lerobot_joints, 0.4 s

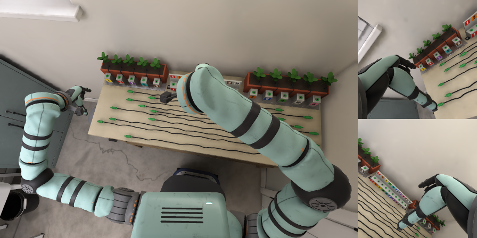R joints 154 40 -93 73 -103 108 -151, 460 19 467, -1 0 -100, 100 0 -1, 61, tips 13 -11 103, 13 89 104, 5 37 63. L joints 7 102 40 103 130 -116 70, 411 461 321, -5 1 -100, -98 -21 5, 61, tips 13 11 103, 13 -89 104, 5 -37 63. Torso joints 213. Base. Camera 229 -7 940, 25 15 -96, 18 -98 -10
{"right_j1.pos": 154.3, "right_j2.pos": 40.2, "right_j3.pos": -93.2, "right_j4.pos": 72.8, "right_j5.pos": -102.7, "right_j6.pos": 107.6, "right_j7.pos": -150.9, "right_grip.pos": 75, "right_thumb_x.pos": 12.7, "right_thumb_y.pos": -10.6, "right_thumb_z.pos": 103.2, "right_index_x.pos": 13.2, "right_index_y.pos": 88.8, "right_index_z.pos": 103.9, "right_middle_x.pos": 5.0, "right_middle_y.pos": 36.5, "right_middle_z.pos": 62.6, "left_j1.pos": 7.4, "left_j2.pos": 101.5, "left_j3.pos": 39.6, "left_j4.pos": 103.3, "left_j5.pos": 130.0, "left_j6.pos": -115.7, "left_j7.pos": 69.6, "left_grip.pos": 76, "left_thumb_x.pos": 12.8, "left_thumb_y.pos": 10.6, "left_thumb_z.pos": 103.2, "left_index_x.pos": 13.2, "left_index_y.pos": -88.9, "left_index_z.pos": 103.9, "left_middle_x.pos": 4.7, "left_middle_y.pos": -36.8, "left_middle_z.pos": 62.7, "t1.pos": 213.4, "forward.pos": 0.0, "left.pos": 0.0, "turn_left.pos": 0.0}

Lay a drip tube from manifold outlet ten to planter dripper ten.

{"right_j1.pos": 154.2, "right_j2.pos": 40.2, "right_j3.pos": -93.2, "right_j4.pos": 73.0, "right_j5.pos": -102.7, "right_j6.pos": 107.5, "right_j7.pos": -150.8, "right_grip.pos": 75, "right_thumb_x.pos": 12.6, "right_thumb_y.pos": -10.3, "right_thumb_z.pos": 103.3, "right_index_x.pos": 13.8, "right_index_y.pos": 89.0, "right_index_z.pos": 104.3, "right_middle_x.pos": 4.8, "right_middle_y.pos": 36.7, "right_middle_z.pos": 62.6, "left_j1.pos": 28.0, "left_j2.pos": 99.3, "left_j3.pos": 5.9, "left_j4.pos": 106.3, "left_j5.pos": 112.0, "left_j6.pos": -102.0, "left_j7.pos": 66.9, "left_grip.pos": 75, "left_thumb_x.pos": 12.7, "left_thumb_y.pos": 10.4, "left_thumb_z.pos": 103.3, "left_index_x.pos": 13.5, "left_index_y.pos": -89.1, "left_index_z.pos": 104.2, "left_middle_x.pos": 4.7, "left_middle_y.pos": -36.8, "left_middle_z.pos": 62.6, "t1.pos": 214.2, "forward.pos": -0.1, "left.pos": 0.0, "turn_left.pos": 0.0}
